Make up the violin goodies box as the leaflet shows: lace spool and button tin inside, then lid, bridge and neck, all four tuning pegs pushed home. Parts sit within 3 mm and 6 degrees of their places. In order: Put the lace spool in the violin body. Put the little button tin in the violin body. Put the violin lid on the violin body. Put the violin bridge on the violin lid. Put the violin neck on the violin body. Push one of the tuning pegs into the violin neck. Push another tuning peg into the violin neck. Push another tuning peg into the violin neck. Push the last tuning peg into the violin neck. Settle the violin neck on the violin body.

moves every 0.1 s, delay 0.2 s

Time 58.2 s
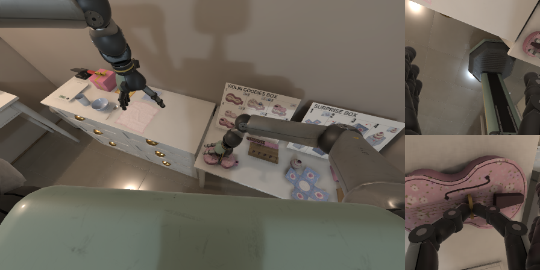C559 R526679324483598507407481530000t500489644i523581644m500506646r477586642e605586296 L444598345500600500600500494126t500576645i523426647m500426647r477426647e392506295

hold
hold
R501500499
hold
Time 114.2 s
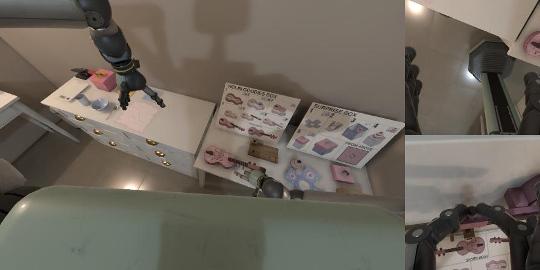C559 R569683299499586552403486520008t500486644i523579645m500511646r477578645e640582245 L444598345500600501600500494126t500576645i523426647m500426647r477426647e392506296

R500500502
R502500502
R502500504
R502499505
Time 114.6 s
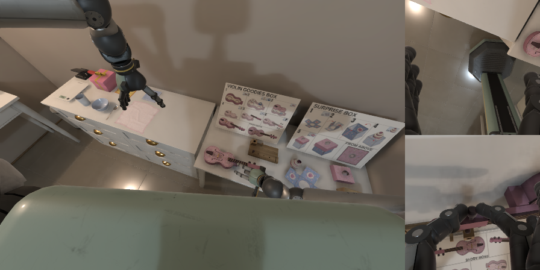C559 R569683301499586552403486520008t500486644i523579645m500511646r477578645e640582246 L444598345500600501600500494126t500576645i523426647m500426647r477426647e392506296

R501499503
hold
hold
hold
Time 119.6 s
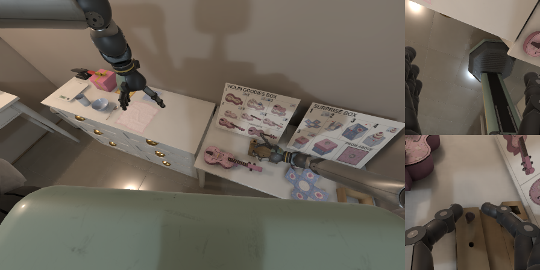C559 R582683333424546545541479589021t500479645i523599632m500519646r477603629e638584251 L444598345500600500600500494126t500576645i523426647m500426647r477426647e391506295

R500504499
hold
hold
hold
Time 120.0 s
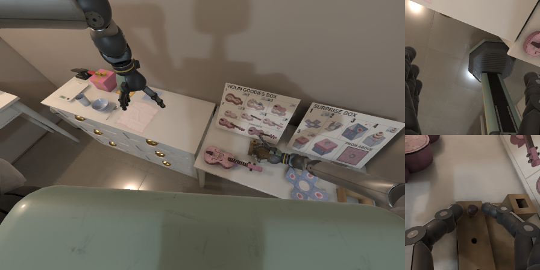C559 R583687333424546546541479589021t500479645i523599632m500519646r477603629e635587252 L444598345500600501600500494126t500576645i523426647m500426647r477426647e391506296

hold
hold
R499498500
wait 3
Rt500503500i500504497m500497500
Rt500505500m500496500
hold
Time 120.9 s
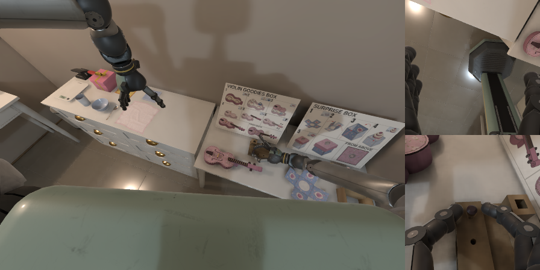C559 R583687333424546546541479589021t500479645i523599632m500518646r477603629e635587252 L444598345500600501600500494126t500576645i523426647m500426647r477426647e391506296

Rt500505500m500496500
Rt500505500m500496500
Rt500502499m500498499
Rt500505498i500497502m500491497r500498502
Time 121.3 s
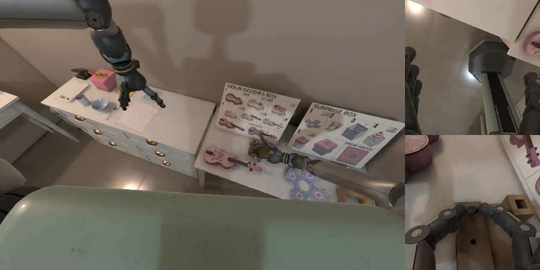C559 R583687333424546546541479589012t500484645i523602629m500514646r477603629e635587252 L444598345500600501600500494126t500576645i523426647m500426647r477426647e391506296

Rt500509496i500494505m500485493r500494505
Rt500510496i500494505m500484493r500493506
Rt500511496i500494505m500484493r500493505
Ri500494505r500494505
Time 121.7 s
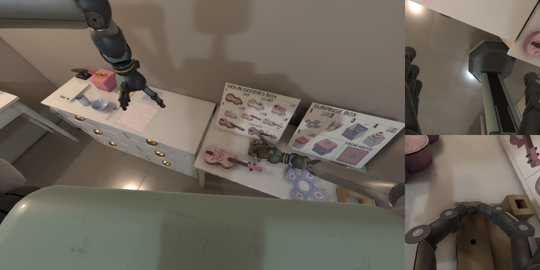C559 R583687333424546546541479589009t500486644i523599632m500512646r477599632e635587252 L444598345500600501600500494126t500576645i523426647m500426647r477426647e391506296

Ri500493505m500484493r500493505
Ri500493504m500483493r500493504
R499494499t500511495i500495504r500495504
R499485499i500494504r500494504
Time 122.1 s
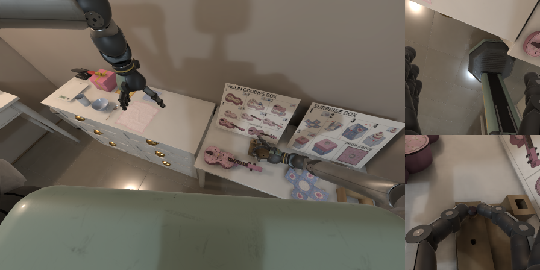C559 R582687333424546546541479589008t500486644i523591638m500512646r477592638e635587252 L444598345500600501600500494126t500576645i523426647m500426647r477426647e391506296

R499478497503499497500i500494504r500494504
R499475494508496491500i500497501m500482492r500497501
R497475487514493485500
R496479480519490479500i500499500r500499500
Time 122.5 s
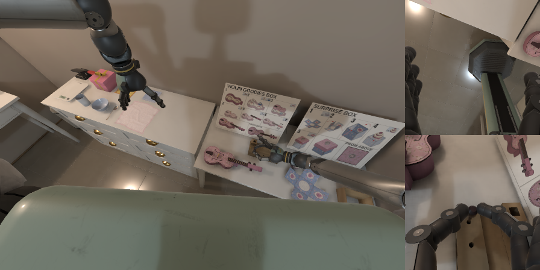C559 R582680332425548546539475589008t500487644i523584643m500512646r477585643e638583250 L444598345500600500600500494126t500576645i523426647m500426647r477426647e391506295

R494482474522487473500i500496502r500496502
R493487470523484469500
R493491470523482467500
R493494470521480466500i500497501r500497501
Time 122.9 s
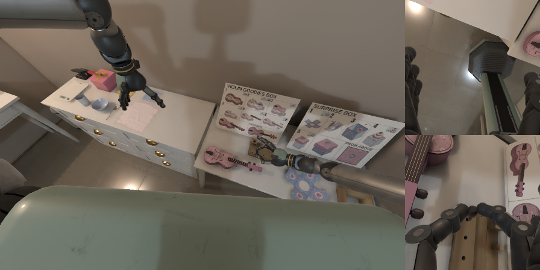C559 R581672323436558550509441580008t500487644i523582644m500512646r477582643e644570243 L444598345500600500600500494126t500576645i523426647m500426647r477426647e391506296

R493495470519479465500
R493496470517478466500
R493497469515477466500
R493499468512478467500
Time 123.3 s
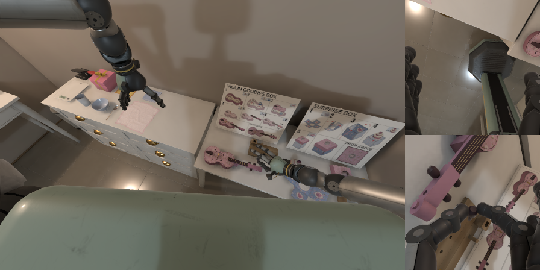C559 R579670312452569553461428558008t500487644i523578645m500512646r477579645e647562237 L444598345500600500600500494126t500576645i523426647m500426647r477426647e391506296

R493500469510480471500
R494501472507483477500
R495501479504488484500
R497501490502494492500
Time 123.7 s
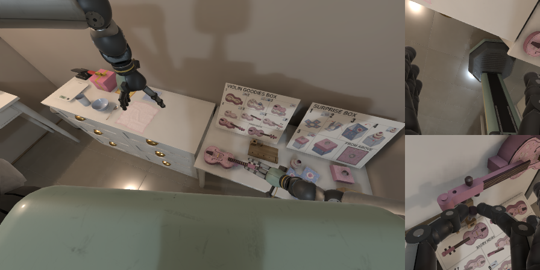C559 R576670297471578555414453522008t500487644i523578645m500512646r477578645e648561234 L444598345500600501600500494126t500576645i523426647m500426647r477426647e392506296

R499500497
hold
hold
R499509498500501500500
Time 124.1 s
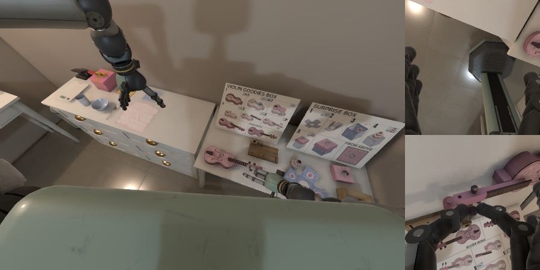C559 R575671294476580555408463513008t500487644i523578645m500512646r477578645e647562233 L444598345500600500600500494126t500576645i523426647m500426647r477426647e392506296

R498519498500502500500e496517510
R498521498500502501500
R499518500500502500500
R499516498
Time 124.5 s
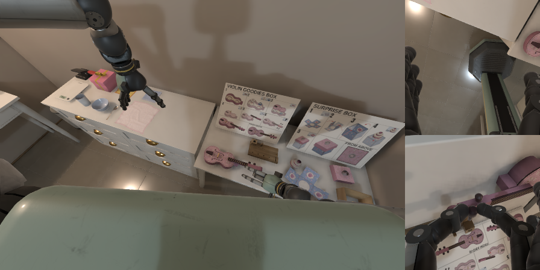C559 R575676294476580555408463515008t500487644i523578645m500512646r477578645e647565235 L444598345500600501600500494126t500576645i523426647m500426647r477426647e392506296

R499511499500501500500
R499506498
hold
R500500499
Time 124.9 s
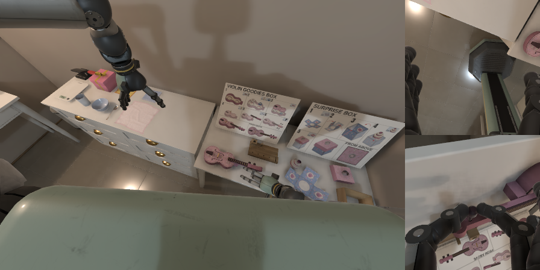C559 R575682294477580555409462517008t500487644i523578645m500512646r477578645e645571237 L444598345500600501600500494126t500576645i523426647m500426647r477426647e392506296

hold
R500500500500499500500
R502500503503493499500
R504501505506489498500
R503501505504492498500
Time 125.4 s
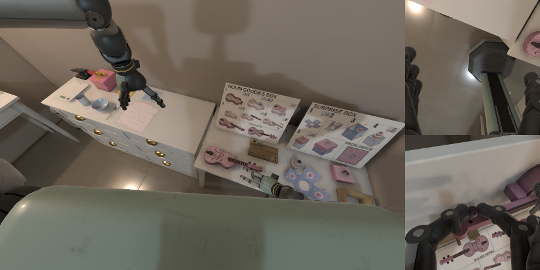C559 R575683294477580555409462516008t500487644i523578645m500512646r477578645e645571237 L444598345500600501600500494126t500576645i523426647m500426647r477426647e392506296

R501500504
R501499503500499500500
R501499502
R501499502
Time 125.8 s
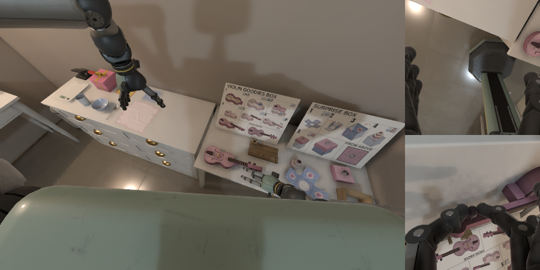C559 R576683296472578557407464504008t500487644i523578645m500512646r477578645e645571237 L444598345500600501600500494126t500576645i523426647m500426647r477426647e391506296

R501499501
R500499501
R500498502
R499499502
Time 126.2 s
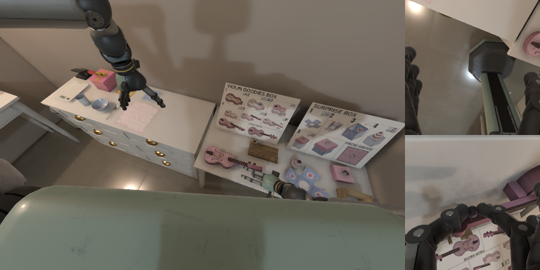C559 R577683297472578556407464504008t500487644i523578645m500512646r477578645e645570237 L444598345500600501600500494126t500576645i523426647m500426647r477426647e392506296

R499499502
R500500502
R501500502
R502500504
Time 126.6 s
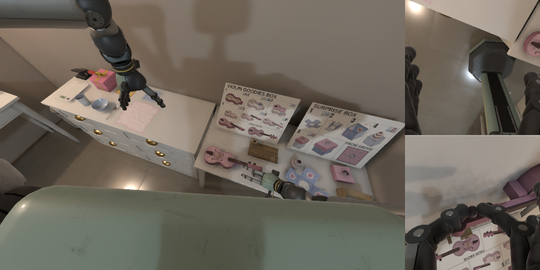C559 R577683298472578556407464504008t500487644i523578645m500512646r477578645e645570238 L444598345500600501600500494126t500576645i523426647m500426647r477426647e391506296

R502499506
hold
hold
R500500499
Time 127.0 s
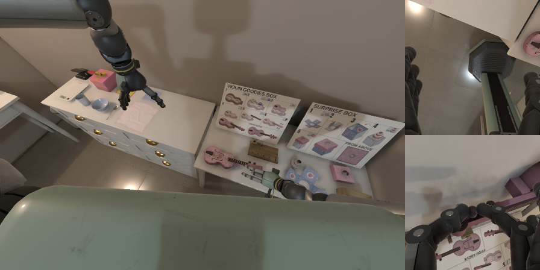C559 R578683300472578556407464504008t500487644i523578645m500512646r477578645e645570238 L444598345500600501600500494126t500576645i523426647m500426647r477426647e391506296

hold
hold
hold
hold
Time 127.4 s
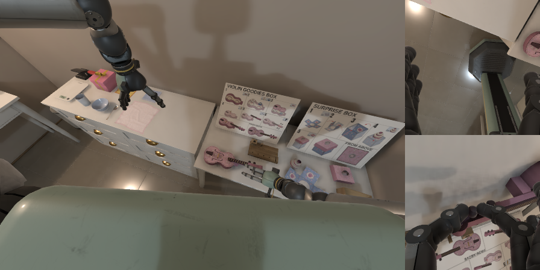C559 R578683301472578556407464504008t500487644i523578645m500512646r477578645e645570238 L444598345500600501600500494126t500576645i523426647m500426647r477426647e392506296

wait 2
Rt500505498m500490496
Rt500500501m500499500
Rt500499500m500501500
hold
Rt500499499m500501499
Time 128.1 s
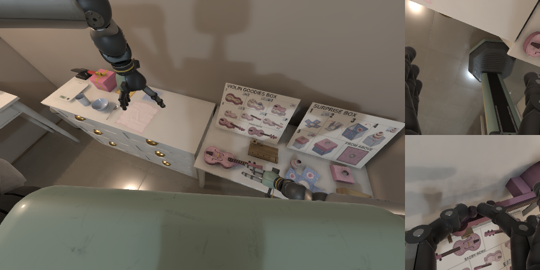C559 R578683301472578556407464504009t500486645i523578645m500513646r477578645e645570238 L444598345500600501600500494126t500576645i523426647m500426647r477426647e392506296

R499500499
Rt500497500m500503500
Rt500497500
R500499499i500503499r500503499
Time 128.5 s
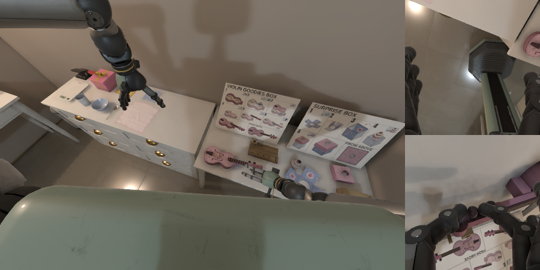C559 R578683301472578556407464504013t500484644i523578645m500515646r477578645e645570238 L444598345500600501600500494126t500576645i523426647m500426647r477426647e391506296

Rt500498500i500510495r500510495
R499498498i500510494r500510495
R499497496i500513492r500512492
R499497496t500499500i500512492m500501500r500511492
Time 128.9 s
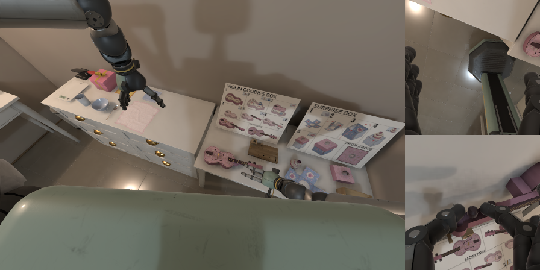C559 R578683300472578556407464504018t500482644i523584642m500517646r477584642e645570238 L444598345500600501600500494126t500576645i523426647m500426647r477426647e391506296

Ri500510493r500511492
Ri500508494
Ri500506495r500506496
Rr500504497
